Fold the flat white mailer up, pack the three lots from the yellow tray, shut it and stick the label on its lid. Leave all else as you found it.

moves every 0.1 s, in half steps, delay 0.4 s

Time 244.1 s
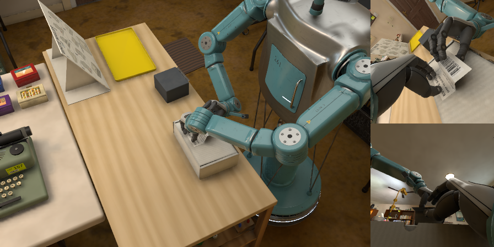C549 R520753471459504409463408513022t514526624i521563625m504564625e527736567 L504761463500600500543501410030t515476624i521431625m504431625e573699405

R531516522524490509500 Lt500501501
R525522517530486512500
R524522513532484513500 Lm500498501
R524524513532482513500
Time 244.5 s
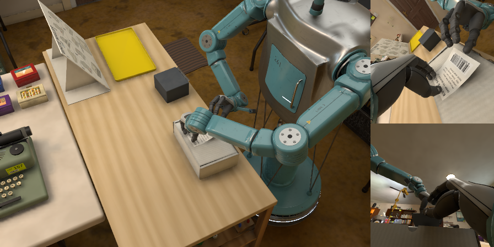C549 R528752476460505409463408511021t516527625i521563625m504564625e528736571 L504761463500600500543501410030t515476624i521431625m504431625e573699405

R524522513532484511500e479470525
R524522513534484511500e479470521 Lm499498500
R524524511534484511500e483470521
R517530506530486510500 Lt500501500
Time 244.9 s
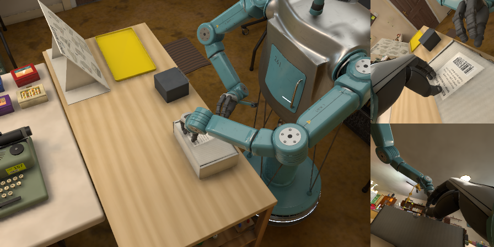C549 R535758481468524408472405485019t516530625i521563625m504564625e526732579 L504761463500600500543500410029t515475625i521431625m505431626e573699405

R506542497521488507500
R492546489513492504500
R484538484
R482522486 Lt500502499m500500501
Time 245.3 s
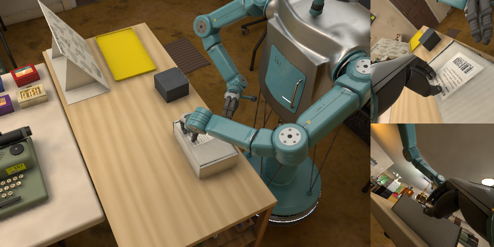C549 R541764483476544413483410460019t516530625i521563625m504564625e522726584 L504761463500600500543500410030t515475625i521431625m504430625e572699405

hold
hold
hold
Lt500494499i500503499m500502499
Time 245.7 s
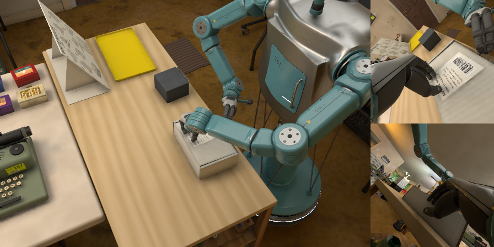C549 R539772481478550416487413452019t516530625i521563625m504564625e521726582 L504761463500600500543500410030t515475625i521431625m504430625e572699405

L505506503t501486498i500508499m500504499
L510504515t502481496i499511497m501506498
L522502523t501486497
L534502527t499510503i500493502m500496502
L544500526m500494502
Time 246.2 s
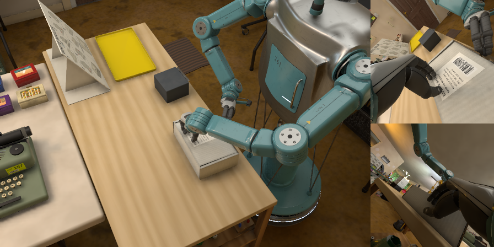C549 R538773481478550416487413452019t516530625i521563625m504564625e521726581 L504761464499600501543501410030t515476623i521431625m504431625e573699405

L546500524
L546502524t500508501i501496501m500497501
L546502524t501505500i500498500m500499500
L548502525t501504500i500499500
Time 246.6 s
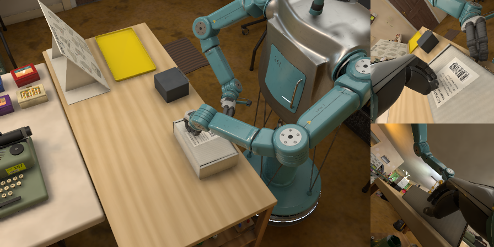C549 R538773481478550416487413452019t516530625i521563625m504564625e521726581 L509761468500600500543500410010t516462622i520439623m504435624e573699404

L546502526t501501500
L535500519t500499500e503492493
L518500510
hold
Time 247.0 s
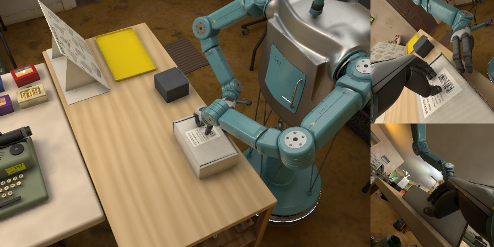C549 R538773481478550416487413452019t516530625i521563625m504564625e521726581 L518761473500600500543500410031t515476625i521431626m504430625e576698401

Lt500499500
hold
L491492493
L479480481500502500500
